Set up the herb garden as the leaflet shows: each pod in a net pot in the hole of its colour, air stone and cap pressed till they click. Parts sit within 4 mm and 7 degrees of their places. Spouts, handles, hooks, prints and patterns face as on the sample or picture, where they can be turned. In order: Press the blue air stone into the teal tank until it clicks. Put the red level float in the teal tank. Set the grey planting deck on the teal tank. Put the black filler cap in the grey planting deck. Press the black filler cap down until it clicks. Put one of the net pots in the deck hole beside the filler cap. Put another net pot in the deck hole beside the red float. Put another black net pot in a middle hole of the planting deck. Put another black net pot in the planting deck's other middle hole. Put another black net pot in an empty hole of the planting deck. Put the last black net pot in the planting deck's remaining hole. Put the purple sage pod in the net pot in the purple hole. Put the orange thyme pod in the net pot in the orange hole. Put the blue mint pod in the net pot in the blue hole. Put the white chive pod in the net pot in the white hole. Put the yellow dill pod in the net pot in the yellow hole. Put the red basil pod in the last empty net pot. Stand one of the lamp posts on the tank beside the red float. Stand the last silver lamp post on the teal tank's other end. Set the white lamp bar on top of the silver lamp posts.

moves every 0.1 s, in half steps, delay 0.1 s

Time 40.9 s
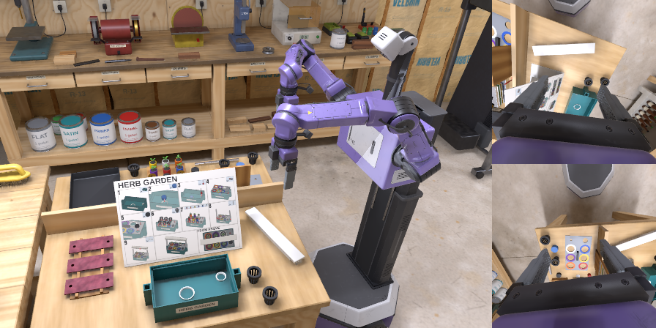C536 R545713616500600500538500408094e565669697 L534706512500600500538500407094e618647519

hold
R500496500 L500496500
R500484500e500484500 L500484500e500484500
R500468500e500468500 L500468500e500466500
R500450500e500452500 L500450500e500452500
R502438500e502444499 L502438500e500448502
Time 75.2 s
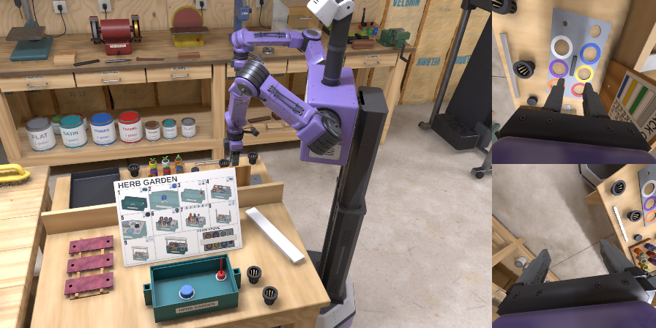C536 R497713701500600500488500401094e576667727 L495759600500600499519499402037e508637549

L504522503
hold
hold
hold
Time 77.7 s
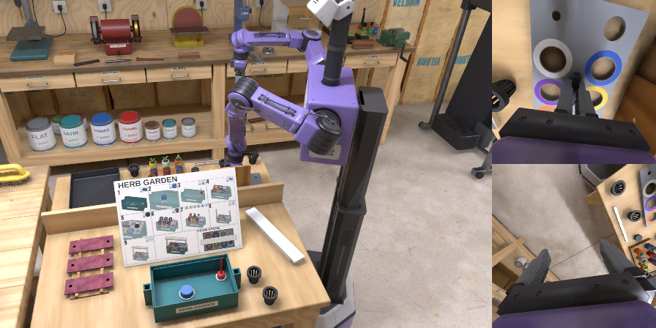C536 R497713700500600500488500401094e576667727 L496783601500600500517500401011e503656561

L502382500e517420446
L500372500e520418437
L500366500e527420436
L500364500500498500500e531426435
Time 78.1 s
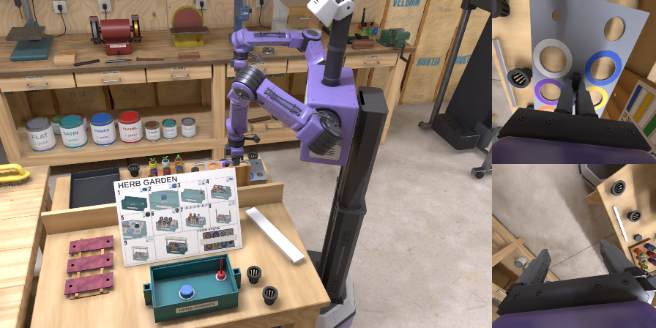C536 R497713700500600500488500401094e576667727 L496762601500600500517500401011e506642552

L500362500e535432433
L500362500e539438436
L500362500e542446441
L500364500500498498500e543452445
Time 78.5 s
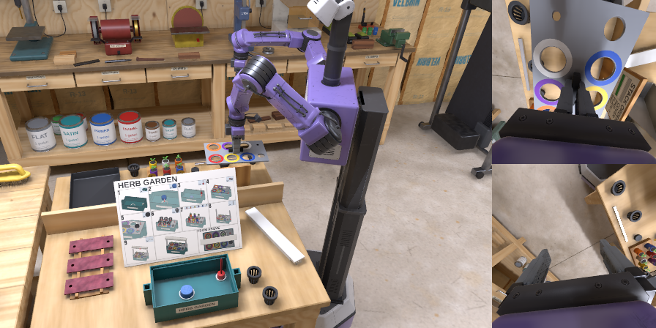C536 R497713700500600500488500401094e576667727 L496738601499600500518501402011e512629541

L499364496e543456445
L498364487e545462446
L494370470498498500500e545468437
L488380447
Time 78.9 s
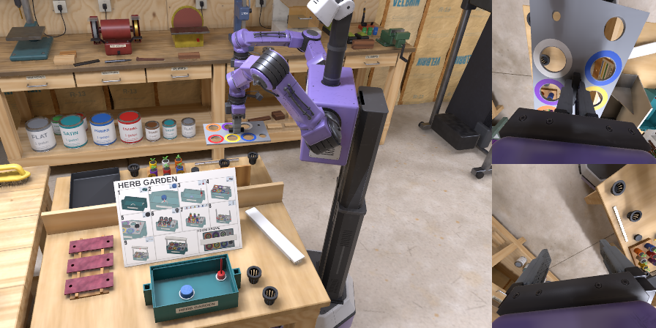C536 R497713701500600500488500401094e576667727 L496714599500600501519501402011e520621530

L480398423500496500500
L473422399
L470450382e534510399
L468474372498498500500e530522396
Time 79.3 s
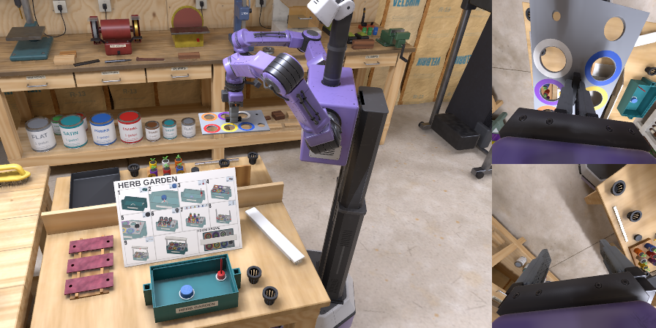C536 R497713701500600500488500401094e576667727 L492697586500600501521501402011e528617516

L467488367e530532398
L467496365498498500500e526548395
L467500365498498500500e520566394
L467502365e517582393
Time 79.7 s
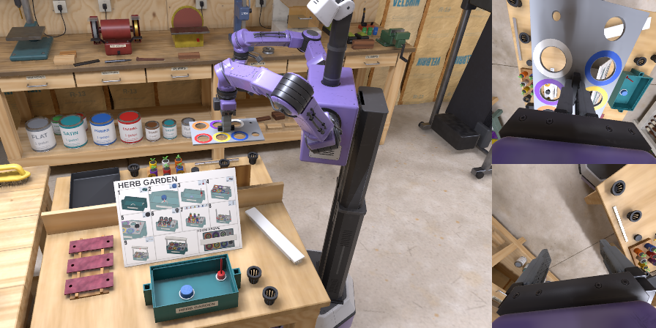C536 R497713700500600500488500401094e576667727 L487695562500600501521501402011e534623497

L467506365498498500500e515596399
L467514365e517602410
L468526370498496500500e519608420
L468538372e525600436
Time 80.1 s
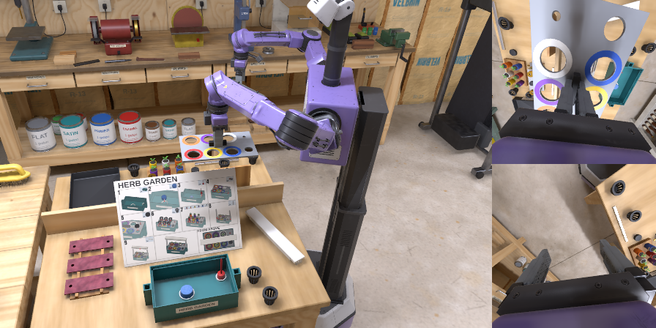C536 R497713700500600500488500401094e576667727 L481696539499600501522501402011e537639478

L469552376e526592448
L470564380498498500500e528584459
L475576387e527580466
L475586395498498500500e526578472
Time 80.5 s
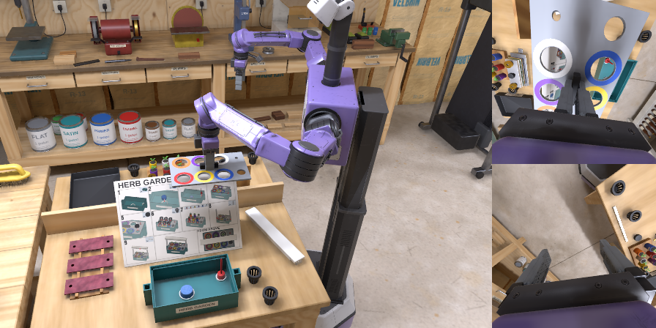C536 R497713700500600500488500401094e576667727 L475705518499600501523501403011e542656468

L476594402498498500500
L478598404
L479600406498498500500
L479602408
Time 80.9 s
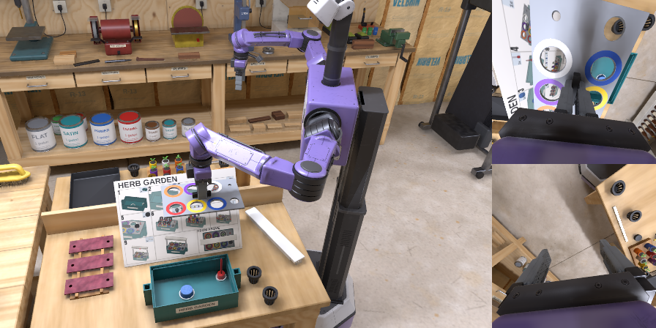C536 R497713700500600500488500401094e576667727 L471721500500600500524501403011e546669463

L479602408500496500500
L479602408
L481602409
L480602413
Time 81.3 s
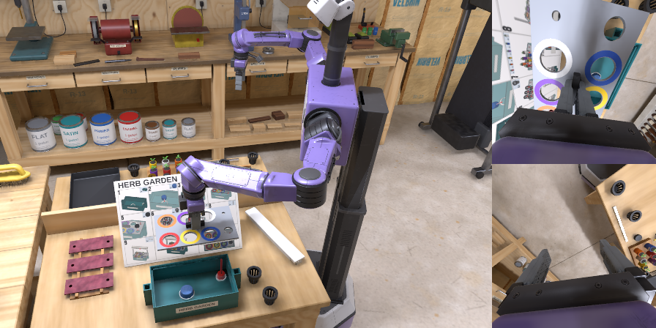C536 R497713700500600500488500401094e576667727 L467739485500600501526501403011e548674463

L485594430
L491578453
L496554477
L500530490
